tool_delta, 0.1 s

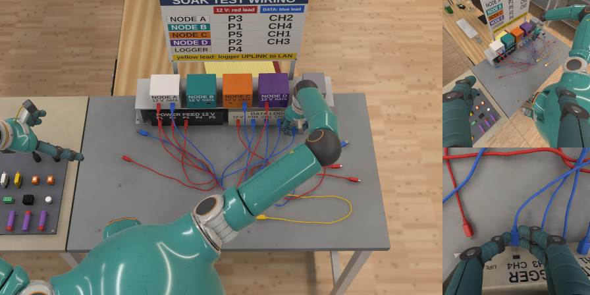R 214 1524 952, -6 100 5, -100 -6 -3, 9, tips 0 -16 145, 12 10 146, -12 10 146. L -390 1019 626, 45 78 45, 71 0 -71, 126, tips 0 75 145, 12 -74 147, -12 -74 147. Base. Camera 2433, -2 86 50, 100 2 0

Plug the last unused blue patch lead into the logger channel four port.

R497500501500500499491t500516493i500486494m500487494 L500500500 B500500500
